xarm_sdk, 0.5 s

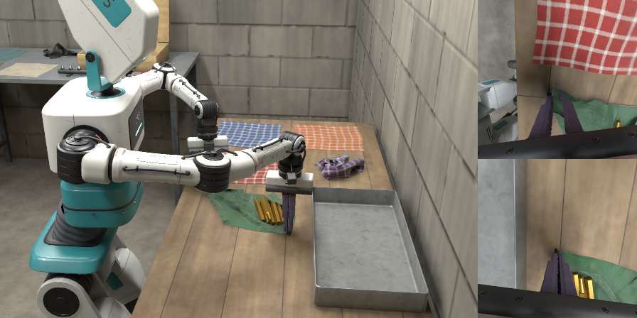R 563 -13 23, 0 0 -100, -98 18 0, 2. L 321 247 19, 3 -17 -99, 99 17 0, 19. Base. Camera 432 -1441 876, -1 91 -41, 100 1 0
right.set_servo_cartesian([562.8, -13.2, 23.3, -179.8, 0.2, -100.3])
right.set_gripper_position(14)
left.set_servo_cartesian([321.2, 247.0, 19.2, -179.9, 9.8, 99.6])
left.set_gripper_position(124)
base.move(0.0, 0.0, 0.0)

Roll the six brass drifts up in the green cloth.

right.set_servo_cartesian([563.3, -14.2, 23.7, -179.7, 0.1, -100.5])
right.set_gripper_position(21)
left.set_servo_cartesian([321.4, 247.4, 23.0, -180.0, 9.8, 99.4])
left.set_gripper_position(232)
base.move(-0.1, 0.0, 0.0)
